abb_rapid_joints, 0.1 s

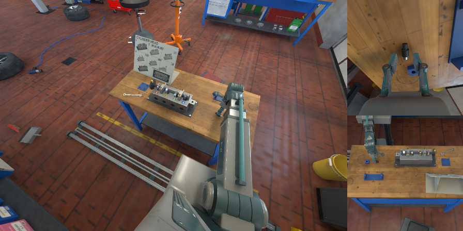R joints -11 89 37 37 0 -89 115, 574 101 60, 0 0 -100, 97 -24 0, 40. Torso joints 654. Base. Head 27 60. Camera 14 200 777, 45 23 -87, 46 -89 0
MoveAbsJ [-10.9,89.3,37.2,37.2,0.0,-89.3,115.0], vmax, fine, tool0;
g_MoveTo 39.6;
Set_torso [654.1];
Set_base [0.0,0.0,0.0];
Set_head [27.2,59.9];

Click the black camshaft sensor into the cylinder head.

MoveAbsJ [-10.8,86.3,37.5,37.5,0.0,-86.3,114.9], vmax, fine, tool0;
Set_base [0.0,0.1,0.0];
Set_head [27.1,59.9];
